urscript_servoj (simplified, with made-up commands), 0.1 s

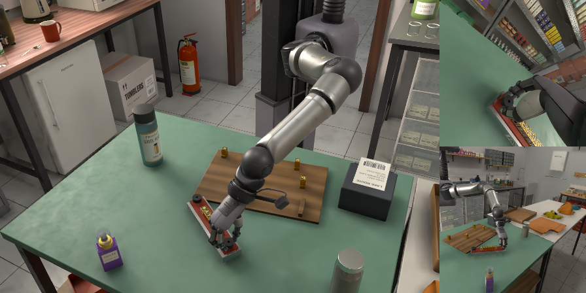R joints 109 22 -69 80 66 -31 0, 330 -658 44, -1 1 -100, -4 -100 -1, 18, tips 12 22 105, 20 53 106, 5 53 105, -9 34 52. Torso joints 682. Base. Camera 800 -1006 749, -65 47 -59, 62 79 -5
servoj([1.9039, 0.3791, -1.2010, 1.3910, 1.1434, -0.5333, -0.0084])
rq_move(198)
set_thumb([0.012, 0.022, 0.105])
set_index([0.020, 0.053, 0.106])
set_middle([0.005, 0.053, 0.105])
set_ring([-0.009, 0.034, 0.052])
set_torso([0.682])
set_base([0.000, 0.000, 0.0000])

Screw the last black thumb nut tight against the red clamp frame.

servoj([1.6007, 0.3605, -1.4178, 1.1361, 1.0022, -0.9663, 0.8556])
rq_move(245)
set_thumb([0.013, 0.029, 0.103])
set_index([0.019, 0.049, 0.105])
set_middle([0.005, 0.050, 0.104])
set_ring([-0.009, 0.034, 0.051])
set_base([0.000, 0.000, -0.0002])
